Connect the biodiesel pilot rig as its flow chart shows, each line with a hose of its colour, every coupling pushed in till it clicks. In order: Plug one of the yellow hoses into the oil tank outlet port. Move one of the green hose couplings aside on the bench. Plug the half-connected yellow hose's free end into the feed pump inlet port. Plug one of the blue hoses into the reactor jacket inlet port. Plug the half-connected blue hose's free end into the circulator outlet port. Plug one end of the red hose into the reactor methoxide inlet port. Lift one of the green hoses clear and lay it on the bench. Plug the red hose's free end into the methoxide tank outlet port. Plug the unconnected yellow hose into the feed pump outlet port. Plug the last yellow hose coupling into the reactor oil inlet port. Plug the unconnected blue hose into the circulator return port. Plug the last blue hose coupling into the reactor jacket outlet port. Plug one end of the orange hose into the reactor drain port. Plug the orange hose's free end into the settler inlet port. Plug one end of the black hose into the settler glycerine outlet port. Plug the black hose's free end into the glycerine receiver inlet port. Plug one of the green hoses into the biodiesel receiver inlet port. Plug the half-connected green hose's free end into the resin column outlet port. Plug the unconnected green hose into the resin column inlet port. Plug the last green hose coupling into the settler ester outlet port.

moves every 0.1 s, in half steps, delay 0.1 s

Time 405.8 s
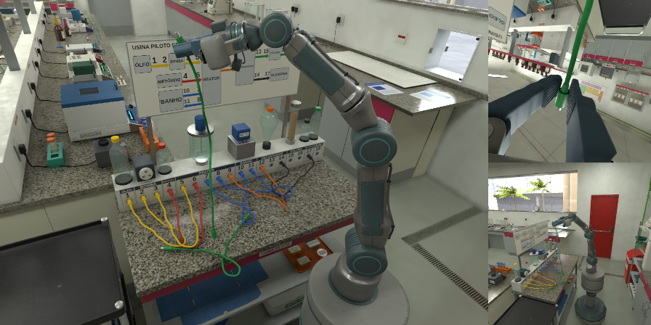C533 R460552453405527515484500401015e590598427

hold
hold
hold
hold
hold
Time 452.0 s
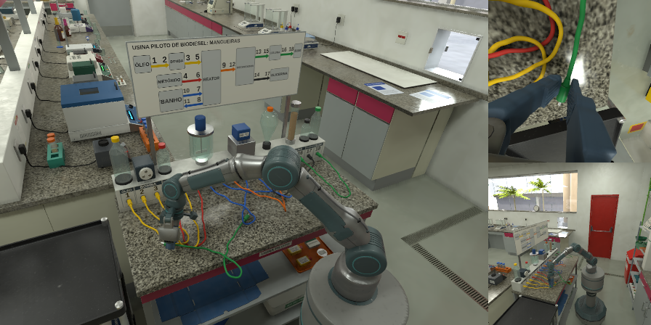C533 R442728447486597482497481402015e535630440

R526424505506506510500
R533416513507508512500
R543396520507508516500
R552376522509510519500
R556360525510510521500
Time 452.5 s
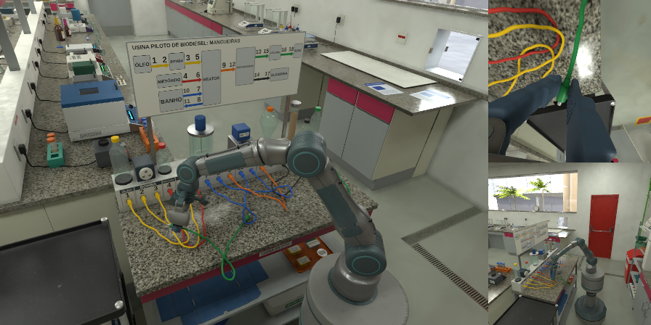C533 R450706451474596489492487401015e552615436

R557358526510510521500
R554358528511510521500
R550356528511510523500
R547354527509510523500
R545354527510510523500
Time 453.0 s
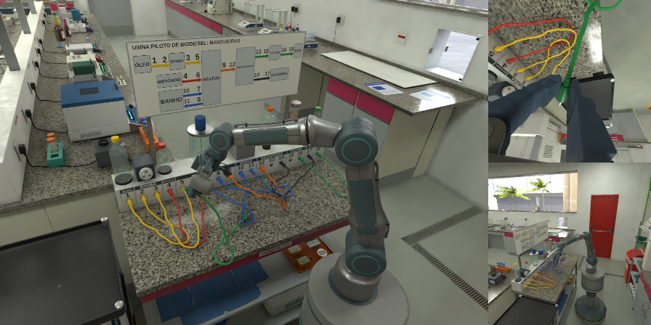C533 R464669458454589501485494401015e581601431

R542354529510510525500
R540352529509508527500
R539350529510508527500
R535350529510508527500
R533348527510510526500
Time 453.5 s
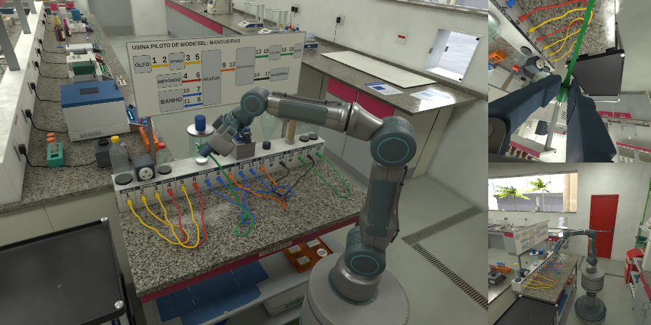C533 R474632465436576513478498402015e601597425

R533348527508510527500
R533346525509510527500
R530346525509512526500
R526346524512514526500
R526346523510514526500
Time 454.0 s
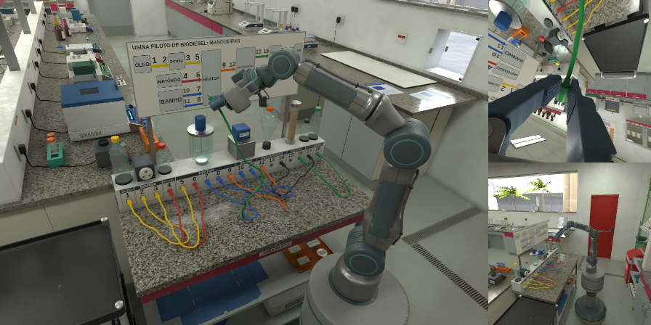C533 R482593472422558524469499405015e609596422

R532348525511516526500
R543354531511518526500
R566374543510522520500
R590398558508526514500
R612432569504530509500
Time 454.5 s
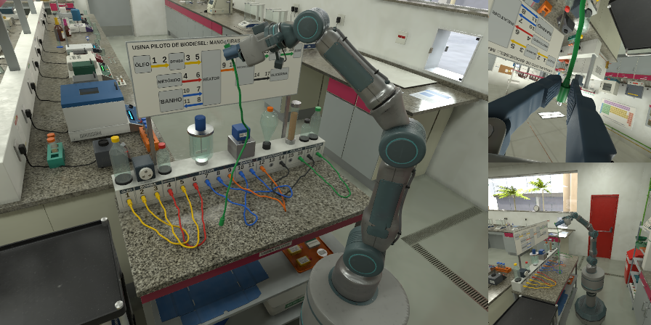C533 R493558481418540541455500411015e607596423

R629460577502532504500
R638484580499532498500
R641500580498532494500
R639510582497532492500
R638516582493534492500
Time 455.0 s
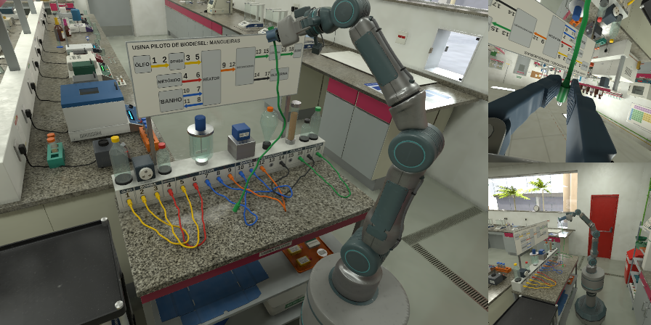C533 R526551501431538561434499425015e614596418

R637522582492534491500
R637528582491536492500
R635532582491536492500
R630536579490534490500
R620538573489532491500
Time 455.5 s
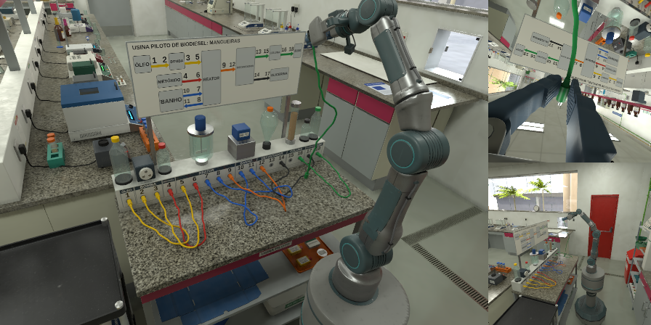C533 R560557522452546575415499447015e612597414

R608534565488530493500
R590530553489524494500
R571524543494520495500
R551518529495514496500
R534512517496510499500
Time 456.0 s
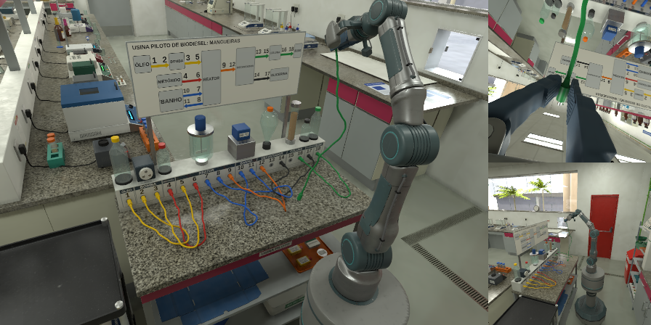C533 R583564537471554579406499466015e609596420

R518506509
R508502503
hold
hold
hold
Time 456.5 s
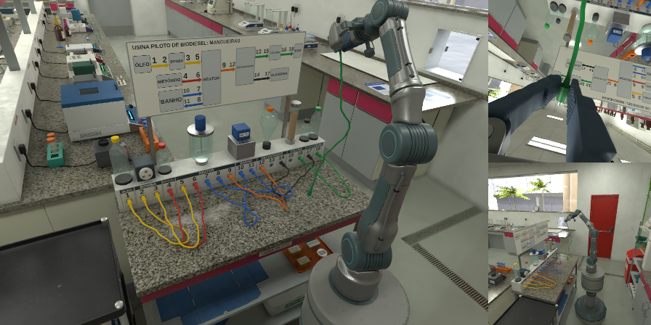C533 R586566539473556579405499468015e609596422

hold
R499498496
R497498495
R497498495
hold
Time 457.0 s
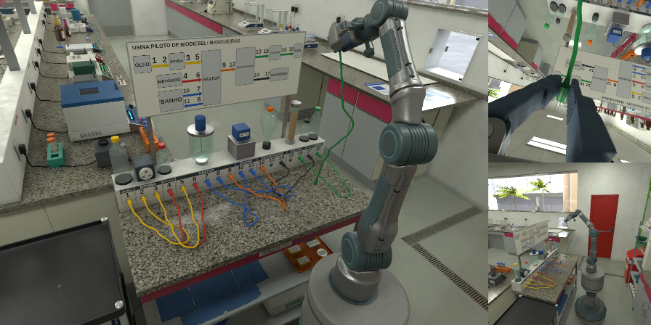C533 R586566539473556579405499468015e609596421

hold
hold
hold
hold
hold
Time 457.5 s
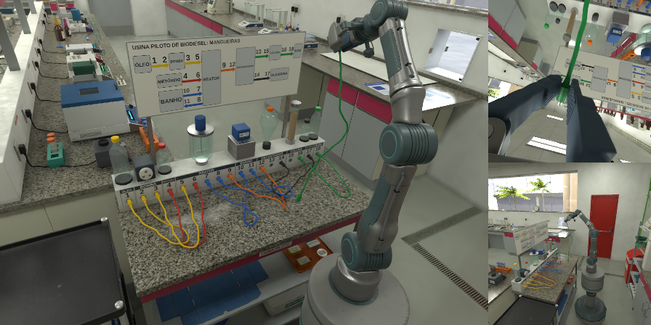C533 R586566539473556579405499468015e609596421

hold
hold
hold
hold
hold
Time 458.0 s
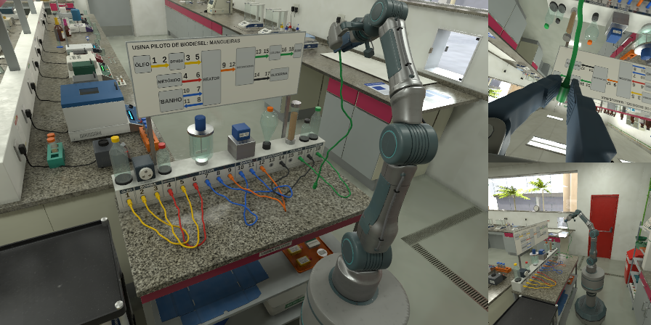C533 R586566539473556579405499468015e609596421

hold
hold
hold
hold
hold
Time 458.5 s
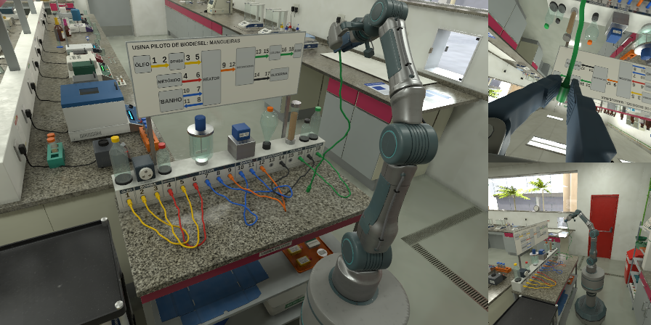C533 R586566539473556579405499468015e609596421

hold
hold
hold
hold
hold
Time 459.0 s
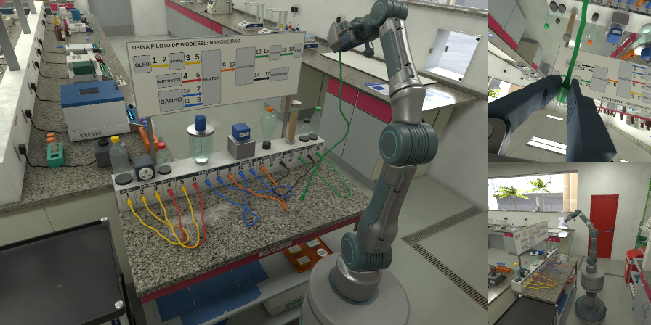C533 R586566539473556579405499468015e609596421

hold
hold
hold
hold
hold
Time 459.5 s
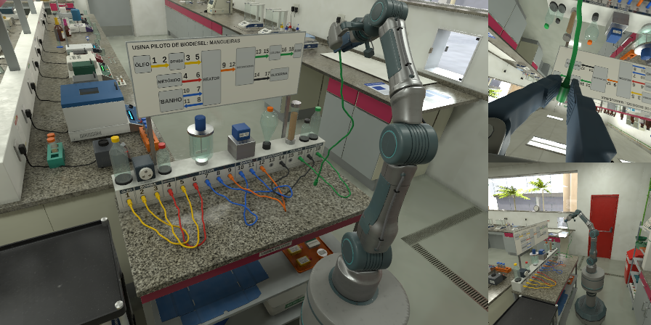C533 R586566539473556579405499468015e609596421

hold
hold
hold
hold
hold
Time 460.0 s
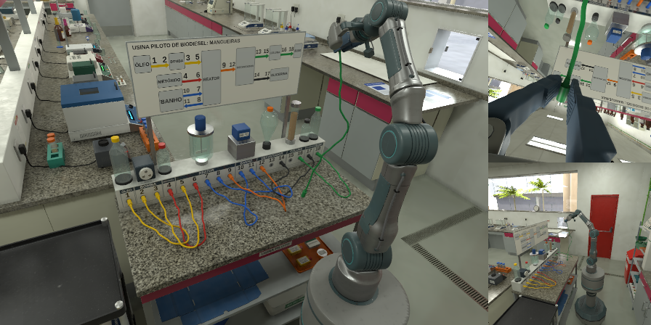C533 R586566539473556579405499468015e609596421

hold
hold
hold
hold
hold
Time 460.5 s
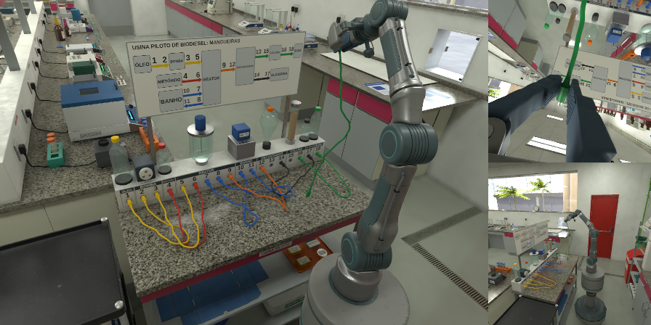C533 R586566539473556579405499468015e609596421

hold
hold
hold
hold
hold
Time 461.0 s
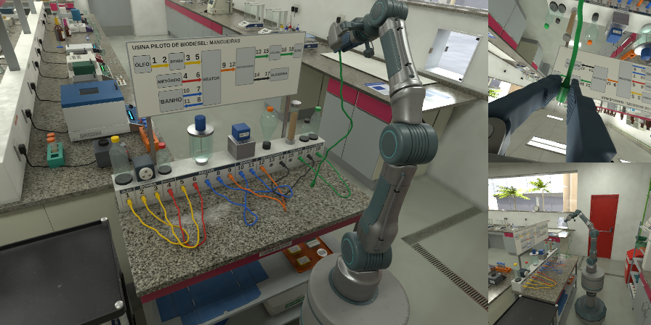C533 R586566539473556579405499468015e609596421

hold
hold
hold
hold
hold
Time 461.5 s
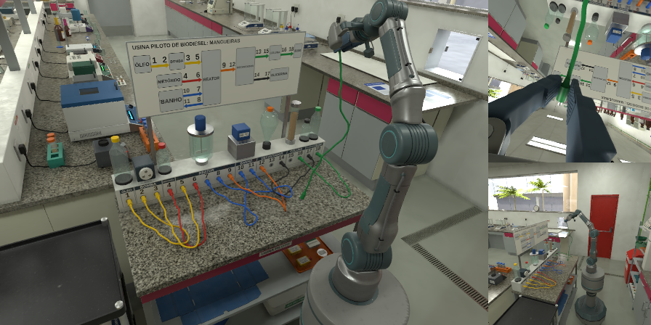C533 R586566539473556579405499468015e609596421

hold
hold
hold
hold
hold
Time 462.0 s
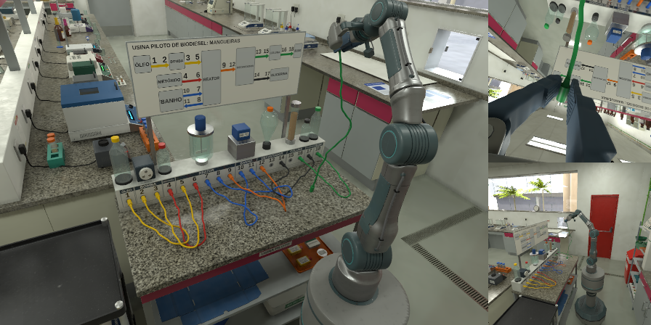C533 R586566539473556579405499468015e609596421

hold
hold
hold
hold
hold
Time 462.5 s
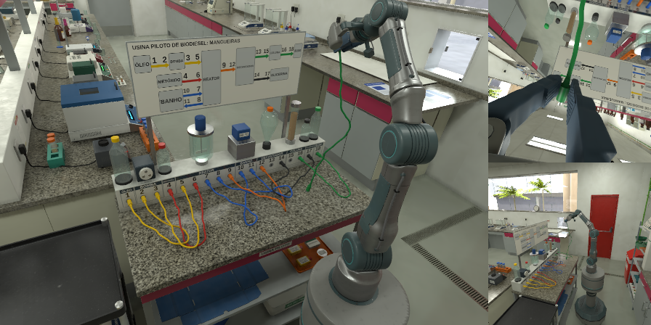C533 R586566539473556579405499468015e609596421

hold
hold
hold
hold
hold
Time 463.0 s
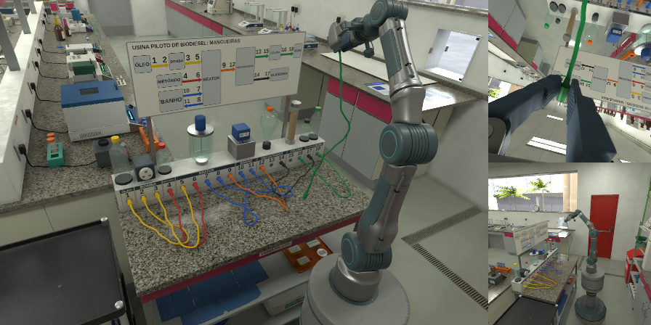C533 R586566539473556579405499468015e609596421

hold
R504520493498500499500
R509544490496500499500
R513564485496500499500
R516574484494502498500
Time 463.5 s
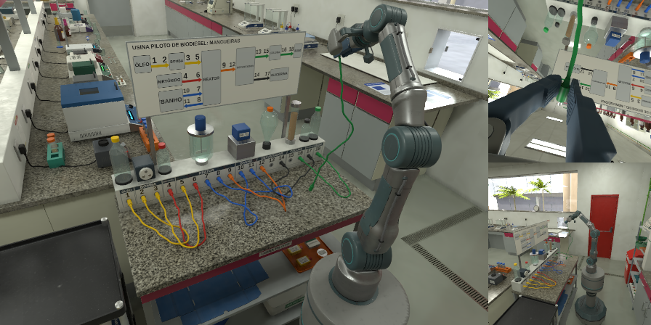C533 R586571538473557578405499468015e609596418

R517582487492502497500
R520584490492500498500
R521584492493498496500
R525582493491500495500
R528580499489500496500
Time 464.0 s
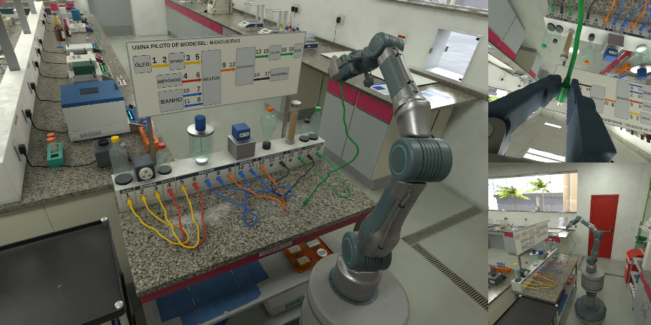C533 R592594536475561575405500468015e609598405

R530582506489500496500
R532586511487498496500
R535590514487498496500
R539598516485498495500
R541604516483498494500
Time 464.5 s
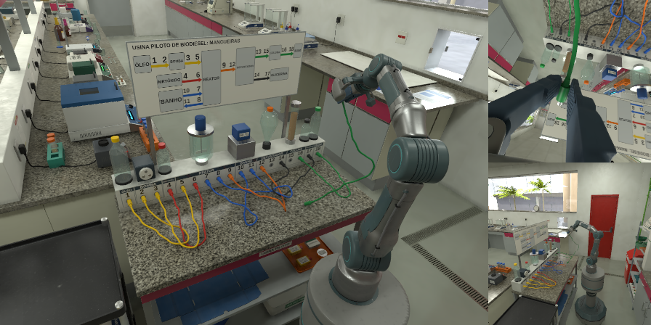C533 R600617539476570567406499467015e608598405

R538608518483498494500
R532608518482498491500
R525610518482498491500
R521610518481498493500
R516612519479498492500
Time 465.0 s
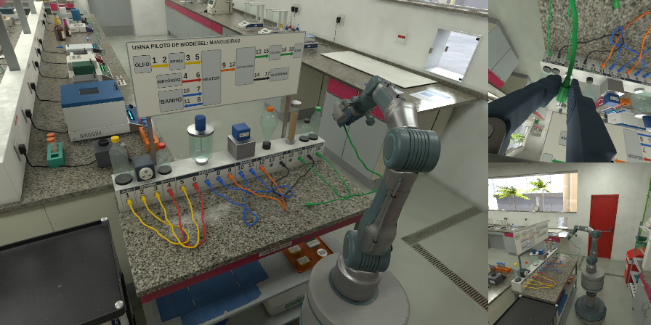C533 R608645545479581555406499465015e608597414

R512612520479498492500
R505616521478496489500
R498618523478496489500
R488622530476496490500
R478622537476496490500
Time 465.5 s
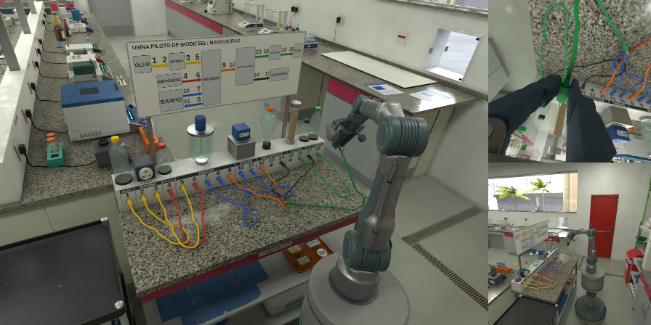C533 R610676551484591537407500462015e610597433

R464616545476496490500
R452608551478494491500
R440598557480494491500
R433590562484496491500
R427584563485496491500
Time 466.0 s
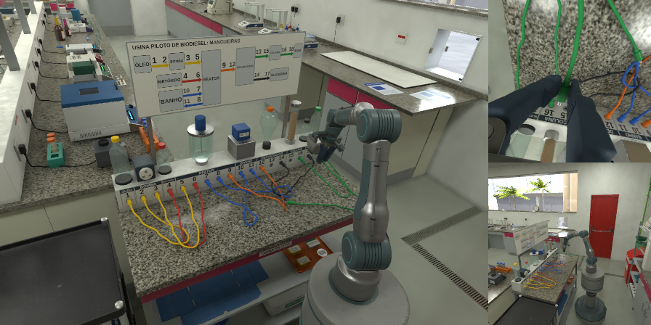C533 R598705565491598517409499458015e608605463

R426582563486496493500
R434574564487496494500
R445562562491498496500
R457548555496498498500
R467536548
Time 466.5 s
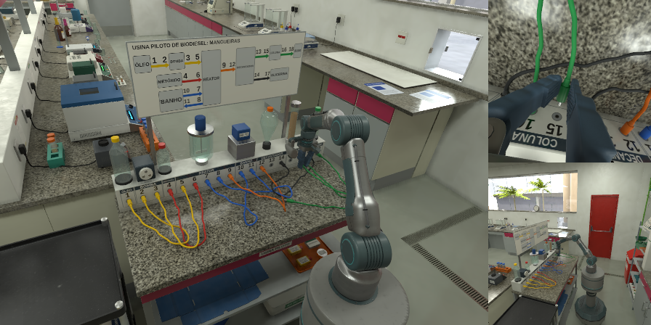C533 R582725582497600504410499456015e598623490

R477524536500500500500
R485514524
R494506512
hold
R499498497502500501500
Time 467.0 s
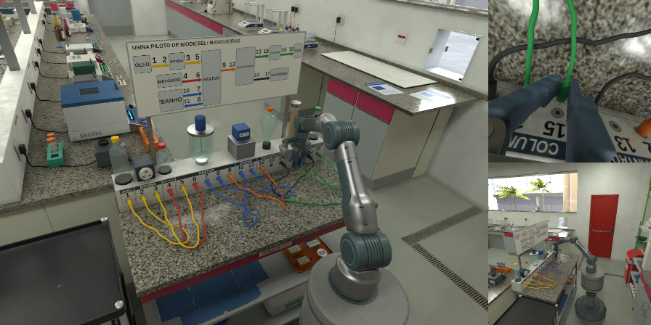C533 R578730589498600503411499455015e595633499

hold
hold
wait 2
R497492501500498500500
R495488506
R492490512
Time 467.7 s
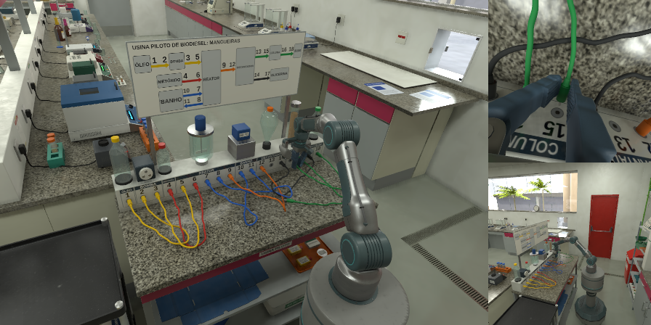C533 R577730589497600504411499455015e595632499

R491494513
R491496513
R494496512
R494498512
R493496514
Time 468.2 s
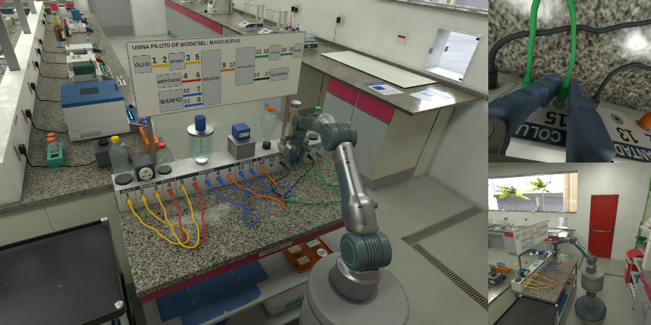C533 R575729593497600504411499454015e594636502

R491498518
R491498518
R491498518
hold
R496498507
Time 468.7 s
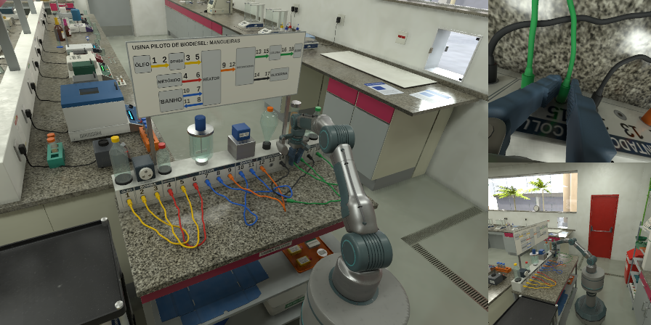C533 R574729595498600503411499455015e593639504

R498498504
hold
R499496502
hold
hold
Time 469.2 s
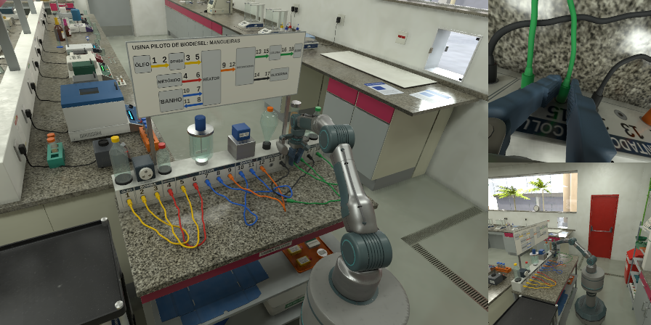C533 R574729595497600503411499455015e593639504

R499496502502498501511
R498496499
hold
R497496496
hold
hold
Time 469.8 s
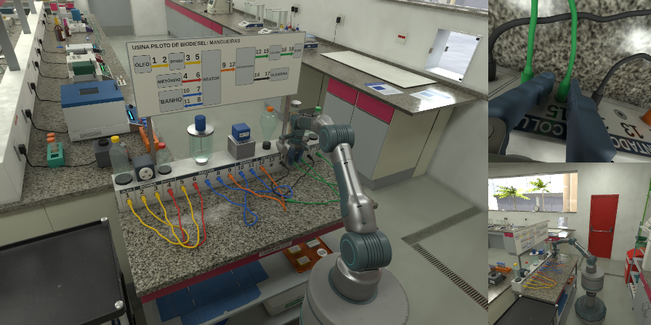C533 R574729596497600504411499454027e593638503

hold
hold
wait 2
R503478490
R504458480500498500500
R506446463500490500500
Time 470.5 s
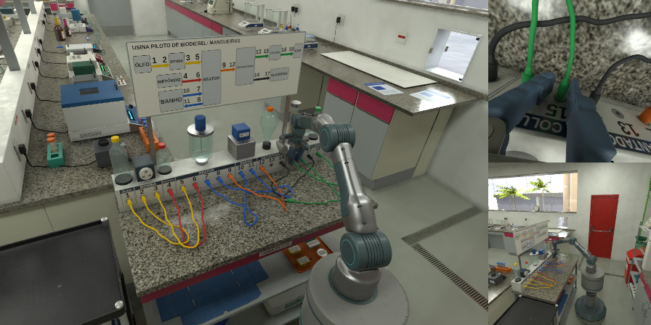C533 R574727594497600504411499454027e593637502

R507450445499478502500
R509462423497460505500
R508476404494446506500
R508486389491436506500
R507486381490432507500
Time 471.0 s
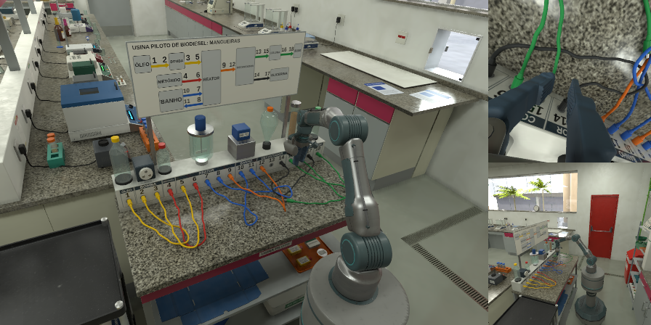C533 R576718576493600501430496429027e596623490

R509486377490430506500
R510486379488430503500
R508488389487434502500
R508488400490442501500
R507490417492452500500
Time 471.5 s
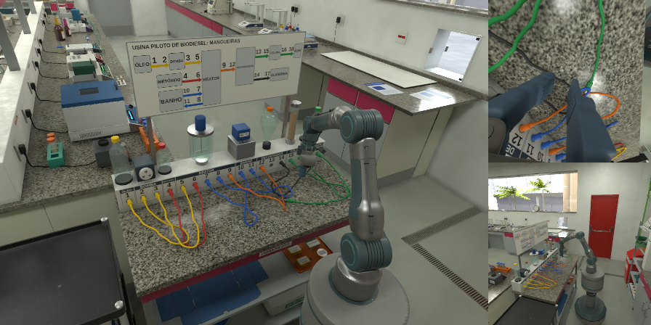C533 R578715547492599488483487402027e599610473

R507490433492462499500
R505494452492472498500
R503496466494480500500
R501496482
R501496492
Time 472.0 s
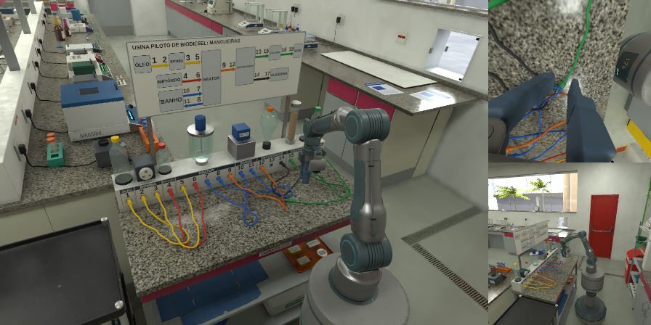C533 R580714534496598482511482402027e600606464

hold
hold
R493516489500510500500
R487536478500520500500
R481554470500530500500
R478562467502536500500
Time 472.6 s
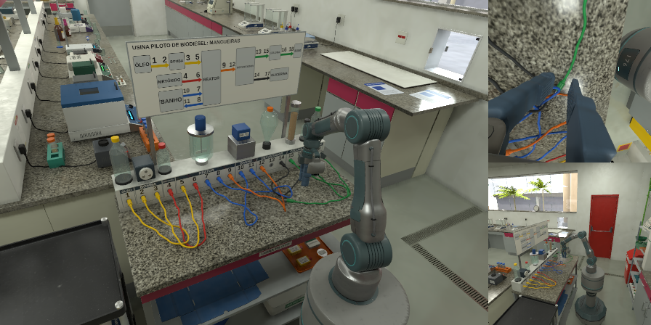C533 R578717531495598481504482402027e599606464

R478566468502534500500
R480562473502528500500
R488554481500518500500
R494548491
R495538497500502502500
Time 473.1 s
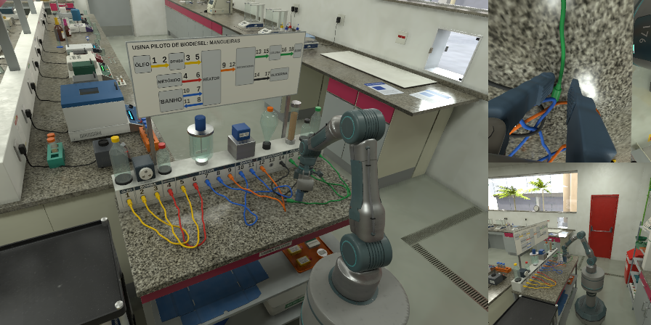C533 R573734525492598484479482404027e597607467

R490526500
R480512502
R470502504
R474500503
R482502504
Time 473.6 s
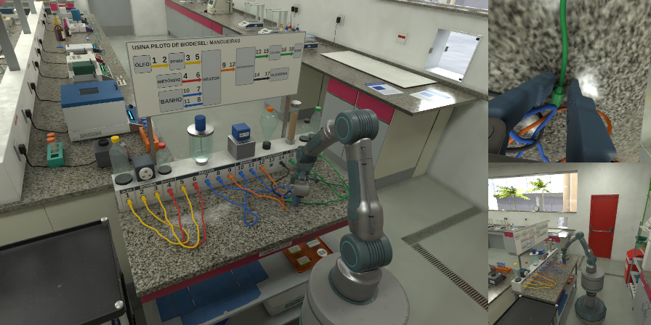C533 R569740525491598484478482404027e594610471

R492502502
hold
hold
R497500497500500500474
hold
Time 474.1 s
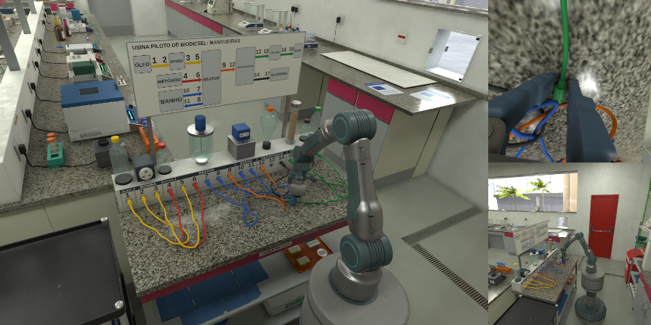C533 R567740526491598484477483404026e593610472

R497500497
hold
hold
hold
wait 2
R521496493
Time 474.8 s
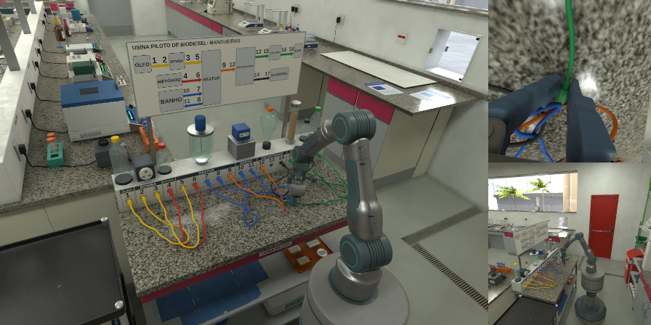C533 R567741526491598484477482404015e593611472

R541488489
R550474487
R545462488500500500500
R526452498500504500500
R507446513502510500500
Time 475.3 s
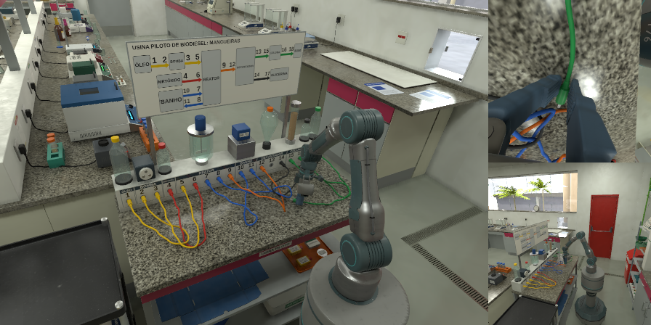C533 R574737524490598484477482404015e598607467

R485446542503526497500
R466450569507540496500
R450456593511554494500
R441464609513564495500
R439484614514568492500
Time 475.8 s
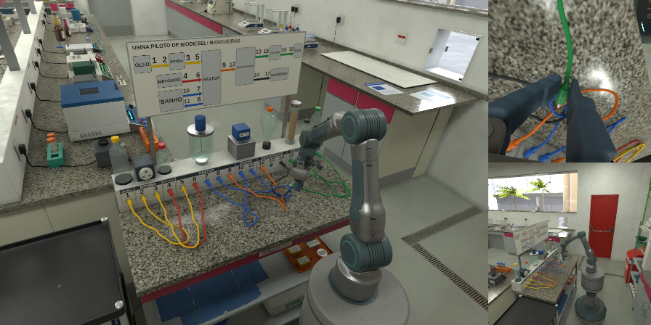C533 R571724537490599491452488413015e597607467

R439502614513568491500
R441518605512556492500
R450526592508544494500
R461530573507528497500
R470528557505516499500
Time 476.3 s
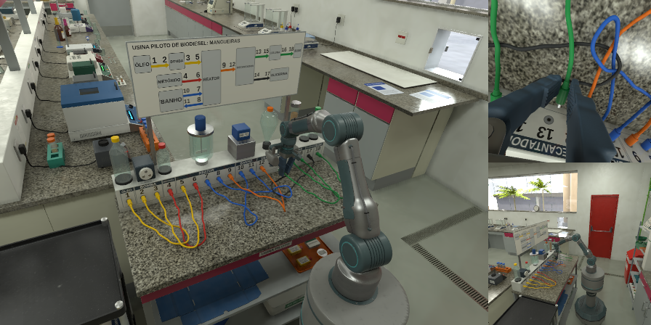C533 R556725565497600503414499449015e587619483

R481522540
R486516527
R494508513
hold
hold
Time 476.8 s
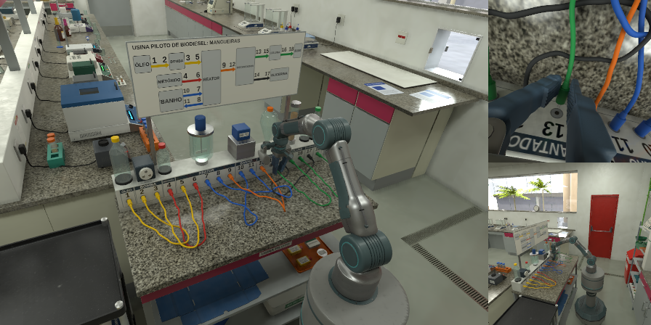C533 R551730575498600505410500455015e583627491

hold
hold
R502498501
hold
hold
hold
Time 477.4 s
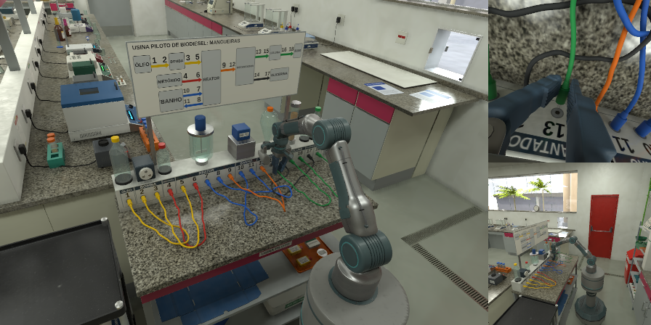C533 R551730576498600506411500455015e583627491

R497492501496500498500
R495490504495500497500
R494492508
R494496508
R495496511
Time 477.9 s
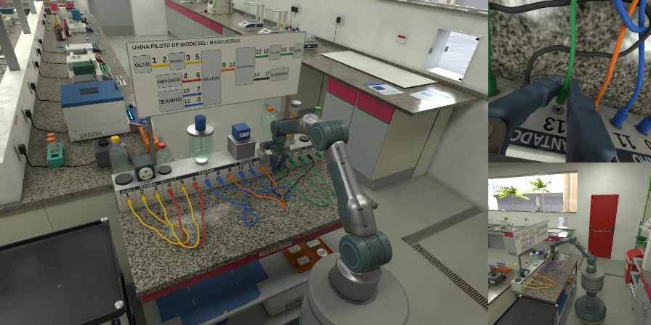C533 R550729577499600503411500455015e582629492

R495498511
R494498512
R493498514
R492498516
R491498518
